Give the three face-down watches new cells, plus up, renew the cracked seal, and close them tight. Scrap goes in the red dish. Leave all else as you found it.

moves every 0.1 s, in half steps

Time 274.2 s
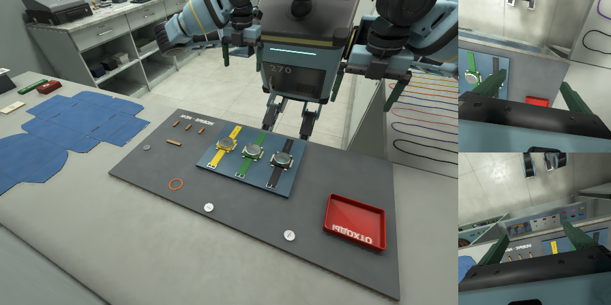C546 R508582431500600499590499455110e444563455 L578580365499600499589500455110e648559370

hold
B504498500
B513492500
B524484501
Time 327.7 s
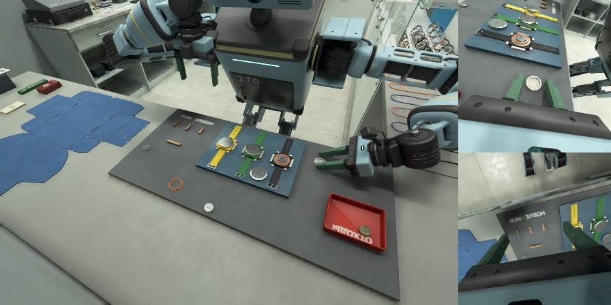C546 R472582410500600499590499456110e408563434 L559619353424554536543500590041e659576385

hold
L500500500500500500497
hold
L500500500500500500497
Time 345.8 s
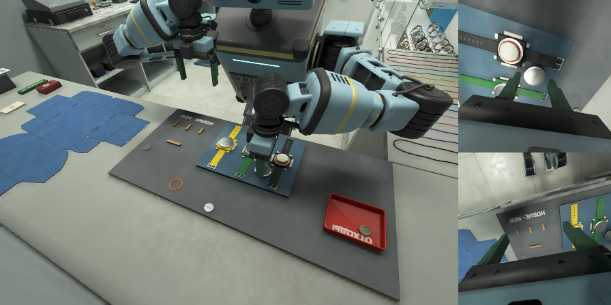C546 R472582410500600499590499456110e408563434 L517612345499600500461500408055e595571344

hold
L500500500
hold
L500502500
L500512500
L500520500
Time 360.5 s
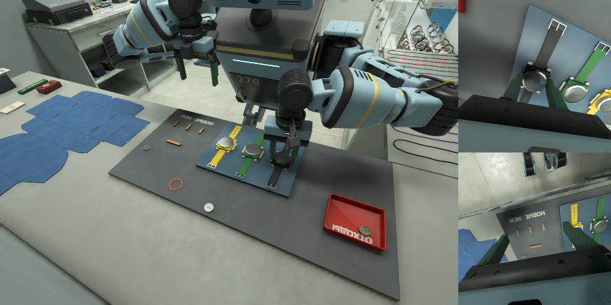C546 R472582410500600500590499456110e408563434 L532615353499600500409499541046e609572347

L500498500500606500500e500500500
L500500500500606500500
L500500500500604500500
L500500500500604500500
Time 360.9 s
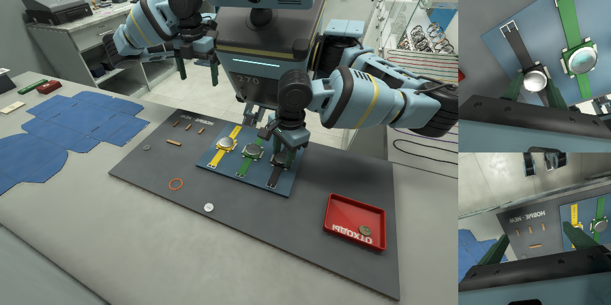C546 R472582410500600499590499456110e408563434 L532615353499600500466500594046e609573347

L500500500500606500500e504498500
L500500500500606500500
L500498500500606500500
L500500500500606500500
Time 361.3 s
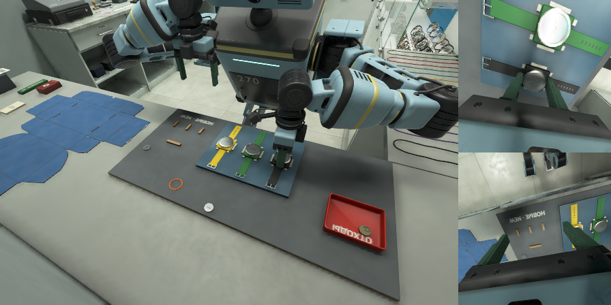C546 R472582410500600499590499456110e408563434 L532615353499600499545501589046e609573347

L500500500500606500500
L500500500500606500500e500498500
L500500500500606500500
L500498500500604500500
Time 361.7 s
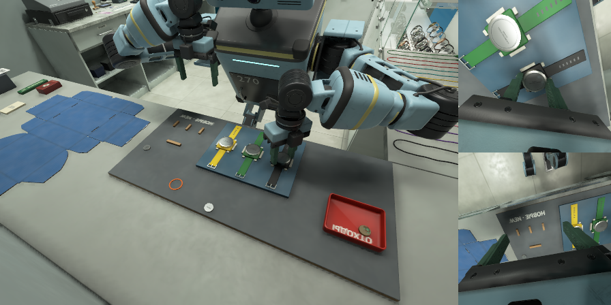C546 R472582410500600500590499456110e408563434 L532615353499600499596501529046e609574347

L500498500500604500500
L500500500502606499500
L500500500502606499500e500498500
L500500500500606500500
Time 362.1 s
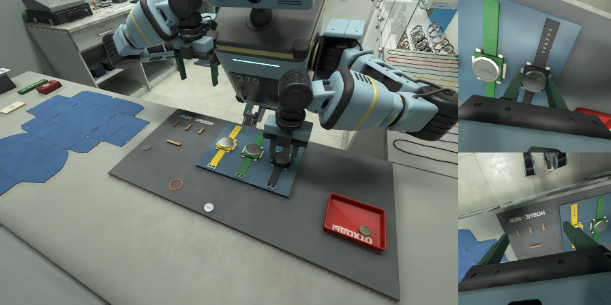C546 R472581410500600499590499456110e408563434 L532615353499600500587501451046e609575347

L502500499498606501500
L502500499500606500500
L500500500500588500500
L500500500500556500500
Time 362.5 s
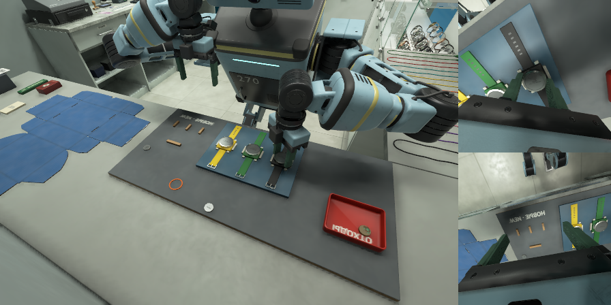C546 R472582410500600499590499456110e408563434 L532615353499600500537500407046e609576347

L500500500500530500500
hold
hold
L500500500499504498514
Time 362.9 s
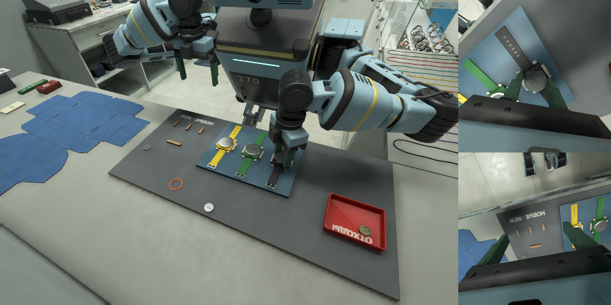C546 R472582410500600499590499456110e408563434 L532615353499600500530500404047e609577347

L500500500500504500509
hold
L502500499500502500500
L500498500
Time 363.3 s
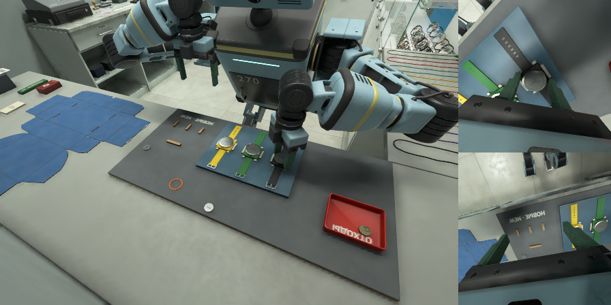C546 R472582410500600499590499456110e408563434 L532615353499600500528500404055e609577347

L500492500
L498484501500502500500
L490480507500512500500
L475478513500522500500e471480493
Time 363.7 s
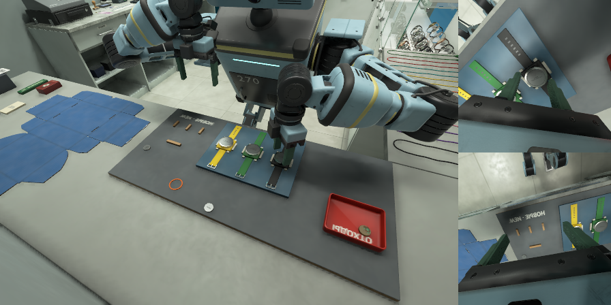C546 R472582410500600500590499456110e408563434 L531611354499600500522500402055e607575346

L453484522500526500500
L437490530500526500500
L433496531500526500500
L439500526500526500500
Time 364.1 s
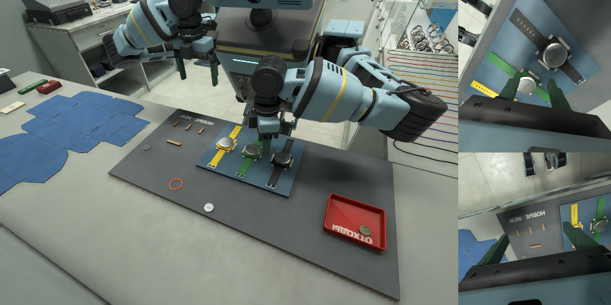C546 R472582410500600500590499456110e408563434 L517610361499600500501500400055e594573344

L454502520500526500500
L471504513500526500500
L486502508501516502500
hold
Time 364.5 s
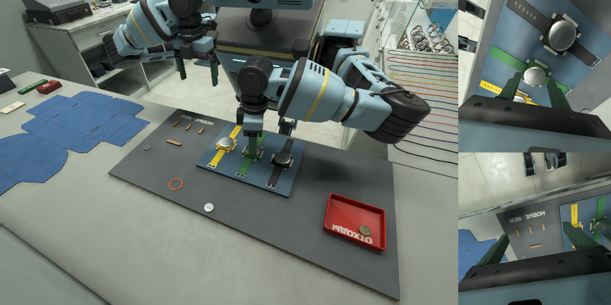C546 R472582410500600500590499456110e408563434 L512610363499600500486500401055e586573344

L500500500
hold
hold
L500512500
L500520500
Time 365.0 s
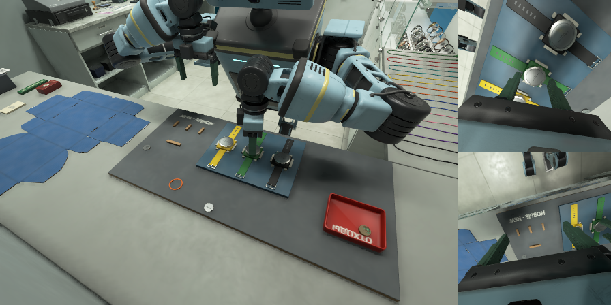C546 R472582410500600499590499456110e408563434 L512611363499600501487500401055e586574344

L501520497
L499516498
L500512500
L501508502
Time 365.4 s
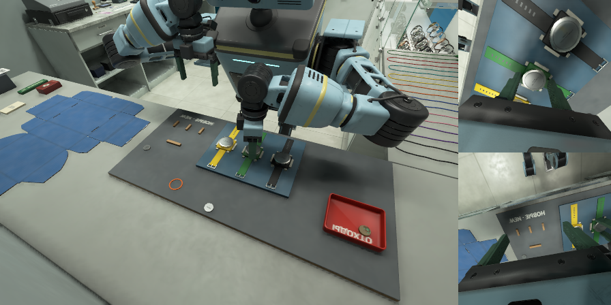C546 R472582410500600500590499456110e408563434 L512615363499600501487500401055e586576344

hold
hold
L499500498498500501460
L499500498500500500460
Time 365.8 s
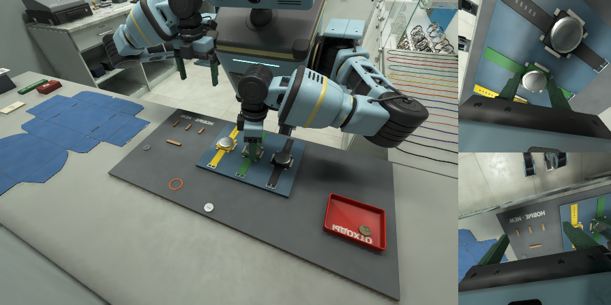C546 R472582410500600500590499456110e408563434 L512615363499600500487500401051e586576344

L500500500500500500460
L500500500500500500490
L500500500500492500490
L500500500500454500490
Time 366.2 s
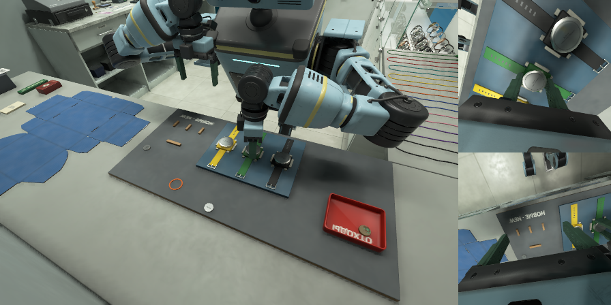C546 R472582410500600499590499456110e408563434 L512615363499600500489500401046e586576344

L500500500500412500500e500490500
L500500500500394500500
L500500500500392500500
L500500500500390500500
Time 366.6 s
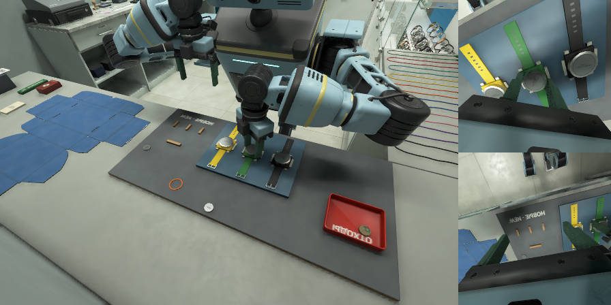C546 R472582410500600500590499456110e408563434 L512615363499600500559501419046e587575344

L500500500500390500500
L500500500500392500500e500492500
L500500500500392500500
L500500500500390500500
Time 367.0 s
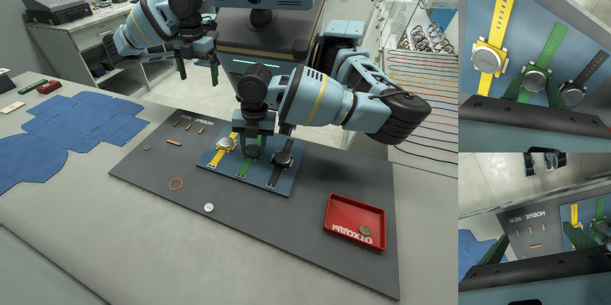C546 R472582410500600500590499456110e408563434 L512615363499600500599501489046e586574344

L500500500500390500500
L500500500500392500500
L500500500500392500500e504488500
L500500500500392500500
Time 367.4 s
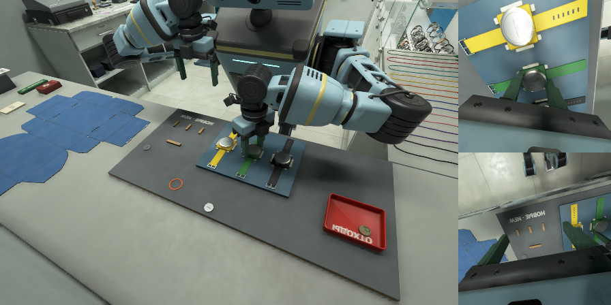C546 R472582410500600499590499456110e408563434 L512615363499600500575501566046e587573344

L500500500500390500500
L500500500500390500500
L500500500500392500500
L500500500500392500500
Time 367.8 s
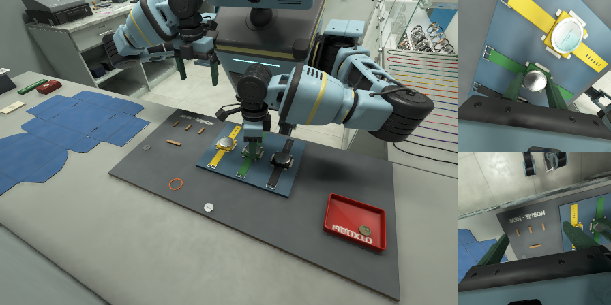C546 R472582410500600500590499456110e408563434 L512615363499600500501500600046e587572344

L500500500500392500500e504488500
L500500500500390500500
L500500500500390500500
L500500500500392500500
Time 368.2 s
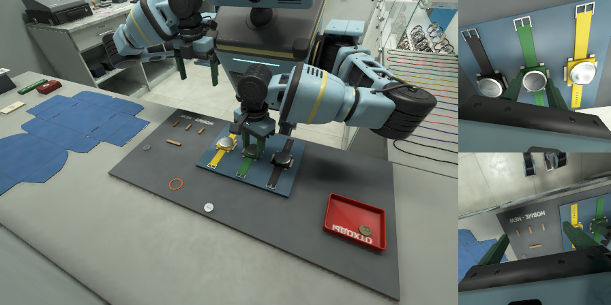C546 R472582410500600499590499456110e408563434 L512615363499600500426499568046e587571344

L500500500500392500500
L500500500500390500500
L500500500500390500500e504488500
L500500500500392500500
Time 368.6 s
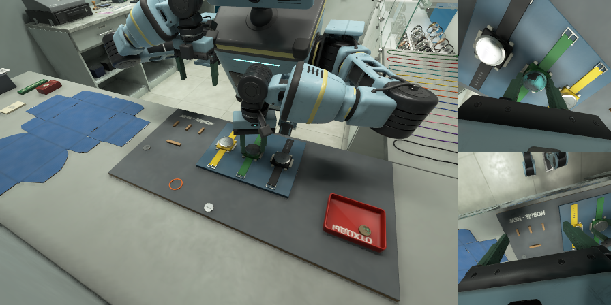C546 R472582410500600500590499456110e408563434 L512615363499600500400499491046e588569344

L500500500500392500500
L500500500500392500500
L500500500500398500500
L500500500500436500500
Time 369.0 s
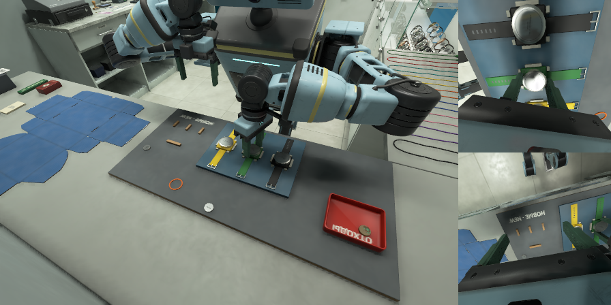C546 R472582410500600500590499456110e408563434 L512615363499600500438499422046e588568344

L500500500500478500515
L500500500500498500509
hold
hold
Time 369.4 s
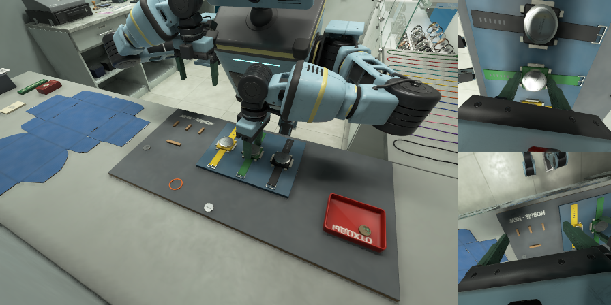C546 R472582410500600499590499456110e408563434 L512615363499600500445499416055e588568344

L500500500500508500500
L500500500500546500500e500496500
L500500500500586500500
L499500498500604500500
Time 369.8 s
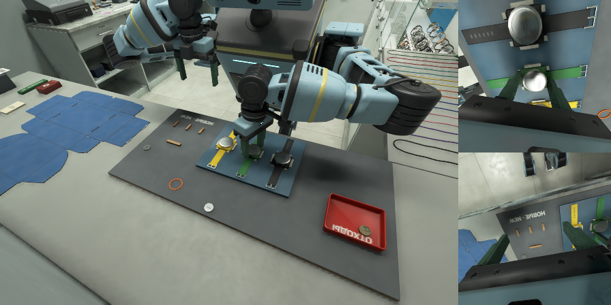C546 R472582410500600500590499456110e408563433 L512615363499600500420499440055e588568344

L499500498500610500500
L500500500500610500500
L500500500500608500500e500502500
L500500500500608500500
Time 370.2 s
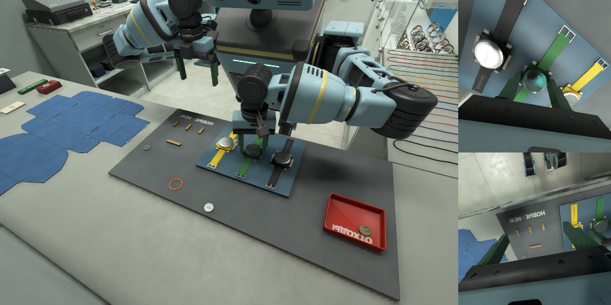C546 R472582410500600499590499456110e408563434 L512615363499600500402499518055e587570344

L500500500500602500500
L501500502500564500500
hold
L500500500
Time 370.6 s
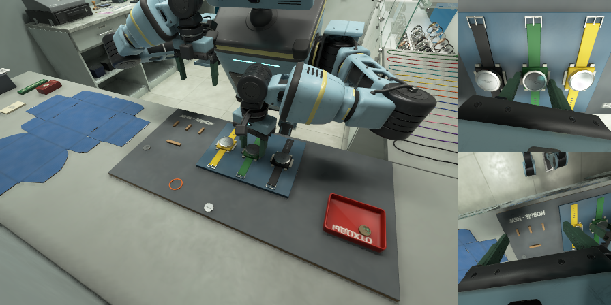C546 R472582410500600500590499456110e408563434 L512615363499600500422499563055e587571344

L500500500500500500460
L500500500500500500460
L500500500500500500460
L500500500500500500490
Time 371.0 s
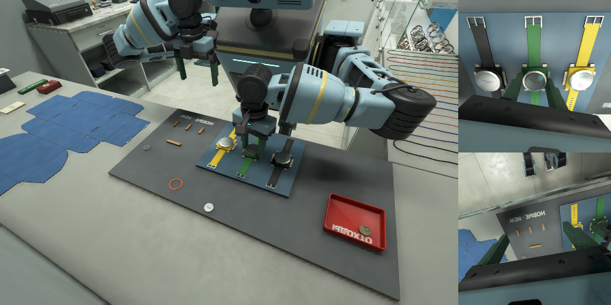C546 R472582410500600499590499456110e408563434 L512615363499600500422499563046e587571344

L500500500500492500490
L500500500500452500490
L500500500500412500500
L500500500500396500500e504488500
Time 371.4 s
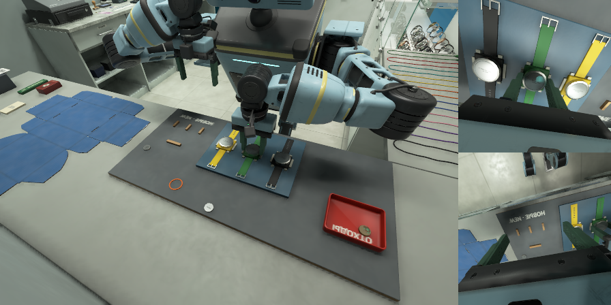C546 R472582410500600499590499456110e408563434 L512615363499600500405499532045e587571344

L500500500500392500500
L500500500500390500500
L500500500500390500500
L500500500500392500500
